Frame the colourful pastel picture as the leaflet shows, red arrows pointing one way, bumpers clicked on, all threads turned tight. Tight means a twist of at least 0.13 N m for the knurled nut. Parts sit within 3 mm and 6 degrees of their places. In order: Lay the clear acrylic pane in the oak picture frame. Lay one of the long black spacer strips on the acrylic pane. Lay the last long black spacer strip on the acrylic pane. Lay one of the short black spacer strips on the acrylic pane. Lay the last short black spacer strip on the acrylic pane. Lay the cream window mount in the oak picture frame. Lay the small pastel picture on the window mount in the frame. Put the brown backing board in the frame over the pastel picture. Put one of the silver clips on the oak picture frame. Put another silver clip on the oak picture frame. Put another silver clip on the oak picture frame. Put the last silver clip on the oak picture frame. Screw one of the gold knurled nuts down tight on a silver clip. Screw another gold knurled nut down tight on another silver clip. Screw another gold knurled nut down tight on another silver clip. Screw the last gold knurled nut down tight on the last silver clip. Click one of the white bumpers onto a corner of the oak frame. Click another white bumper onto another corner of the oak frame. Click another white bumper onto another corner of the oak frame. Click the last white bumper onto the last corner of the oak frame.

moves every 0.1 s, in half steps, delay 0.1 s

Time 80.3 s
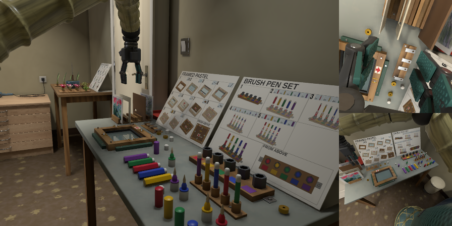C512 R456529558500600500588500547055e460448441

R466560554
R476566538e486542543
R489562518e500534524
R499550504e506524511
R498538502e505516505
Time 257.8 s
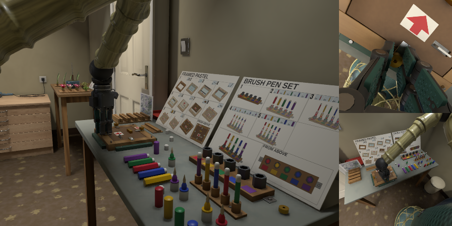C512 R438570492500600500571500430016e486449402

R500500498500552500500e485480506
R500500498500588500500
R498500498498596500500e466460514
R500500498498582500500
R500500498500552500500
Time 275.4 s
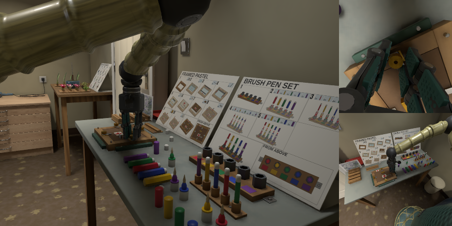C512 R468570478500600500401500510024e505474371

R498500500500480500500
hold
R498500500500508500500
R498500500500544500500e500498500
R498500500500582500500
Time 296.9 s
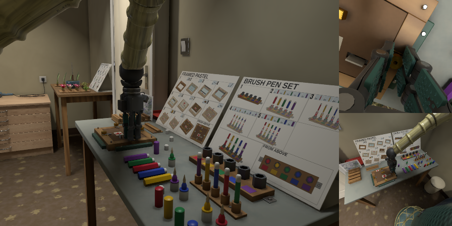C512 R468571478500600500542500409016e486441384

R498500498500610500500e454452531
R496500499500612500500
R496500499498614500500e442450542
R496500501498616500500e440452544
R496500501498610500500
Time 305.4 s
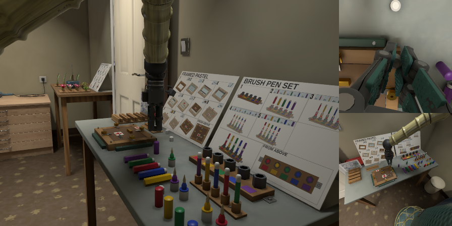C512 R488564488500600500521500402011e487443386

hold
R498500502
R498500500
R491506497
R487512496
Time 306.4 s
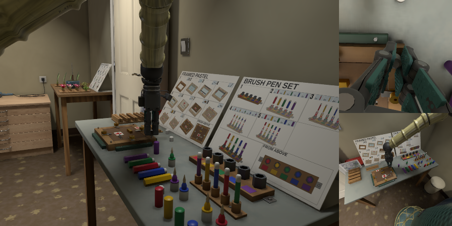C512 R485569488500600500521500402011e487443389

R500520500e507512505
R500528500e506514509
R500534500e506514511
Re507516509
hold
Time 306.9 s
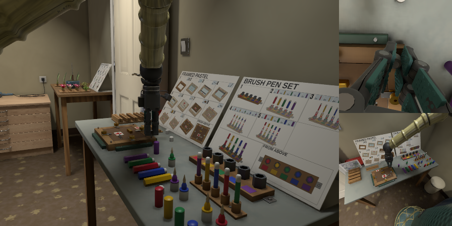C512 R485569488501600500521500402010e487444389

R500524498
R500516498
R500512498
R500508500
hold
hold
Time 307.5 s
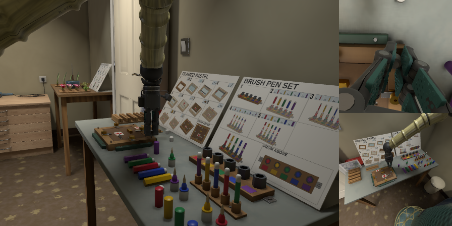C512 R485569488500600500521500402010e487444389

R502498498
R500492498
R500498500
R498510500
R500518500e507510505
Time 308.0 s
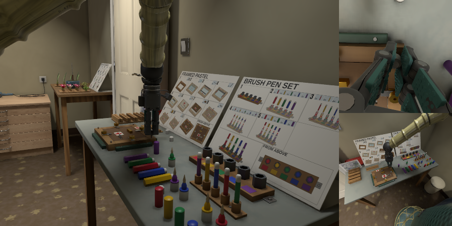C512 R485569488500600500521500402010e487443389

R500522500e507512505
R500530500e508516511
R498528502e506514511
R498526502e504512510
R498524502e503510508
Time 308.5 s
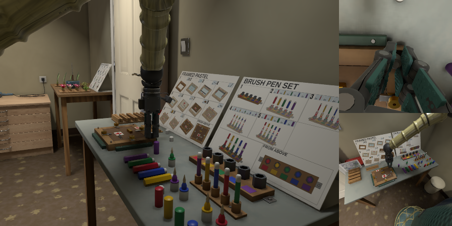C512 R485571487501600500521500402010e487445390

R498512502e502506502
R498500502e502500498
R498494502e501498496
R498492502
R498492500
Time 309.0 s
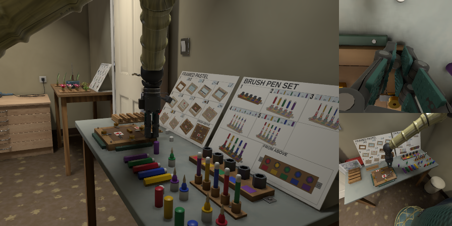C512 R485571488500600500521500402010e488445389

R500494498
hold
hold
R500498498
R500500500500500500513
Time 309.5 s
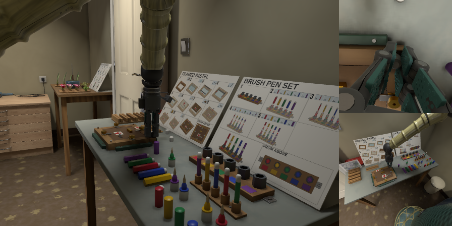C512 R485571488500600500521500402010e488444389

hold
hold
hold
R498498500
R498486500
R503470504
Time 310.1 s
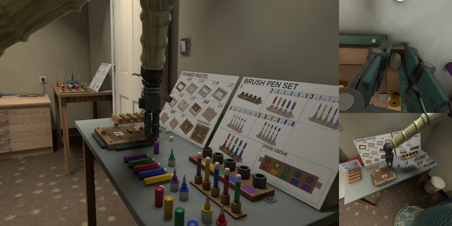C512 R485570487500600500521500402024e487444388

R524462512500494500500e500500490
R550466524498490500516e511516494
R574486535498486500500e518532509
R583504540500484500500e522540521
R564510530500488500500e517536520
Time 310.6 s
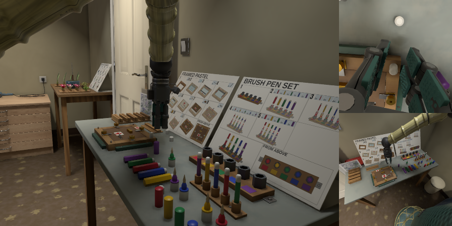C512 R498563493500600500529500404040e490449389

R537506518502494498500e510522513
R518504509502496498500e503508506
R505500503e501502504
hold
hold
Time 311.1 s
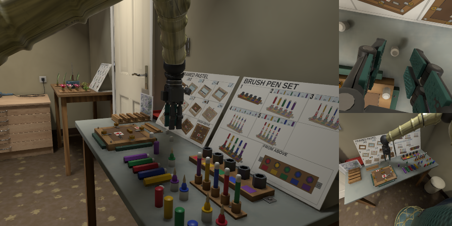C512 R506564497500600500534500406040e492452391

hold
hold
R498512500500500500485
R496528499
R494544499
R494550499e508522513
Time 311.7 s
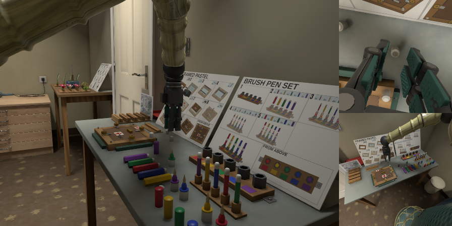C512 R505569497500600500534500406025e492454392

R496544499e508522511
R500532500500502500500e506516509
R500516500
hold
hold
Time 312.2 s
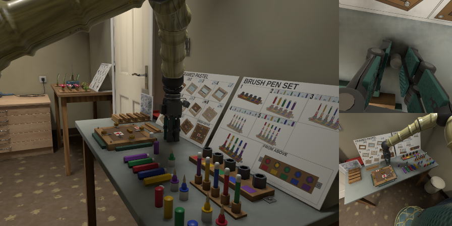C512 R505578497500600500533500406025e494457394

R500500500500500500475
R500500500
hold
hold
hold
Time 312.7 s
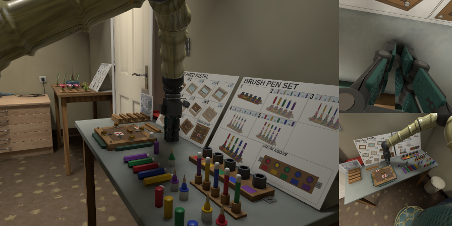C512 R505578496500600500533500406011e494458394

hold
R500484500
R498466500
R493436505e490472485
R482422515e484466490
R456444541e477472524
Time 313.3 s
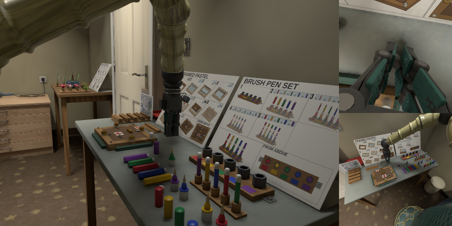C512 R504568497500600500533500406011e491452392

R427480566e471486561
R415502578e468494578
R413506580e466500580
R413504578e464502579
R413504578e462504577
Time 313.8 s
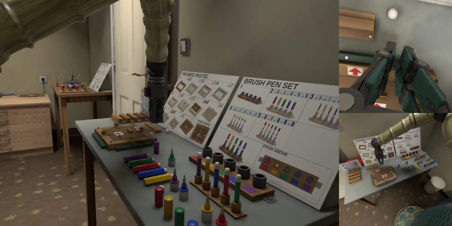C512 R484563516500600499533499406011e482450412

R417504576e461504573
R423504567e464506566
R445504549e473506547
R468504529e484506527
R486500512e495504509
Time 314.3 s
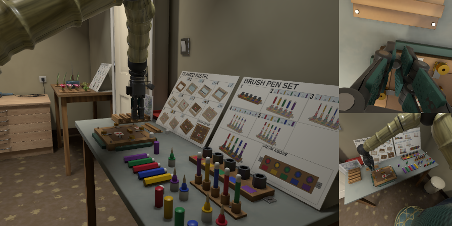C512 R465565534500600499533499406011e473451428

hold
R500498500
hold
hold
hold
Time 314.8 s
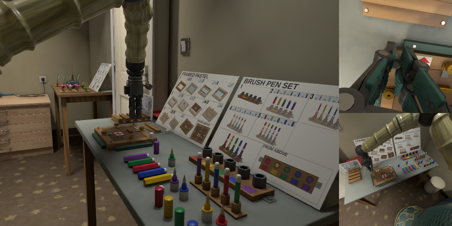C512 R464564535500600500533500406011e474452429

R500500498
R504500497
R504500497
hold
hold
hold
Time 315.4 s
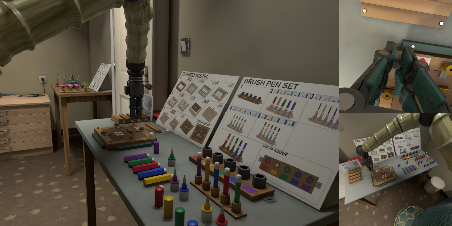C512 R464564534500600500533500406011e474452428

R490506500
R483512497
R485516496
R491518497
R495518497
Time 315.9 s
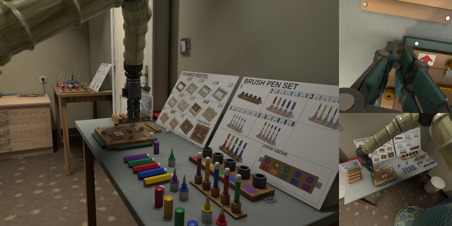C512 R462568534500600500533500406011e473452429

R498516498
R498514500
R498516500
R500516500
R500518500e507512503
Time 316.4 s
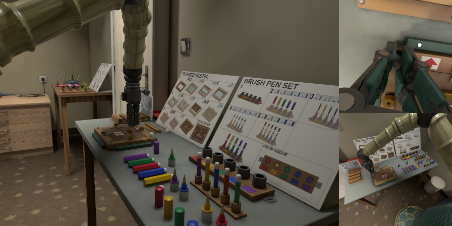C512 R461571534500600500533500406011e473453431

R500518500e507512503
R500516500e504508501
R500508500e502504500
R500500500
R500494500
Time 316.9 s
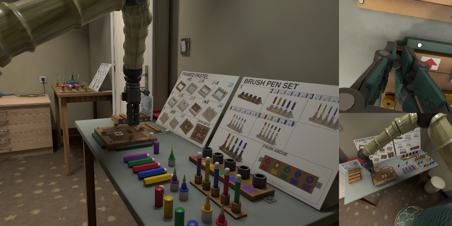C512 R461571534500600500533500406011e473454430

R500492500
hold
hold
hold
R500498500
R500500500500500500513
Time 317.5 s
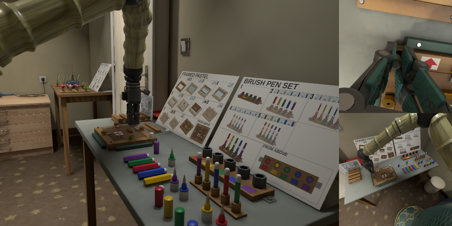C512 R461571534500600500533500406011e473453430

hold
R498500500
hold
R500498500
R500482500
